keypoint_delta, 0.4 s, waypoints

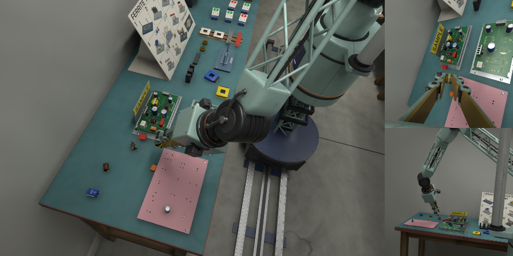R -39 675 391, -50 81 32, 84 54 -6, 21. Base. Camera 772, 6 84 55, 100 -7 0

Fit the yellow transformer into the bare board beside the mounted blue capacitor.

R490472528563540493525512478 B500500500
